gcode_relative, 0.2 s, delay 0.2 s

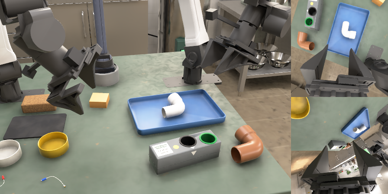R 327 -56 133, -1 64 -77, -85 40 35, 75. L 244 279 140, 23 -49 -84, -97 -18 -16, 65. Camera 899 -20 478, -84 15 -53, 18 98 0

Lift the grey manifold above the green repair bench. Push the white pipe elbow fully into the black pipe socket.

T1 G91 G1 X22.6 Y25.3 Z-3.5 A1.6 B-3.2 C5.0 S75.0
T2 G91 G1 X-3.3 Y-10.8 Z-6.5 A1.9 B-2.4 C-11.6 S60.0
